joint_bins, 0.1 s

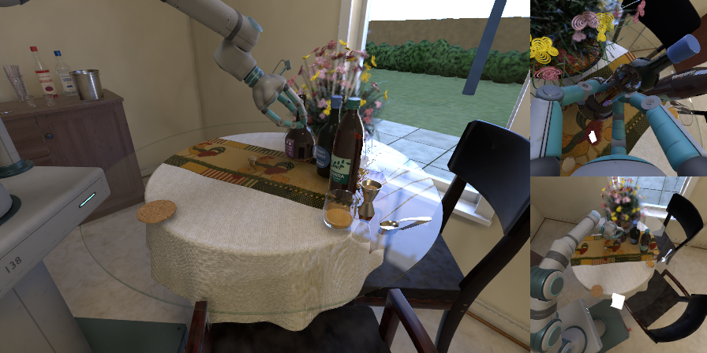R joints -49 38 12 66 127 -43 -8, 620 516 162, 73 1 -68, 1 -100 1, 22, tips 0 -47 178, 5 3 179, -7 4 178. Camera 576 -339 430, -7 87 -48, 100 7 -2

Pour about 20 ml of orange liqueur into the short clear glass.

128 124 130 133 126 129 130 53 128 128 128 128 128 128 128 128 128
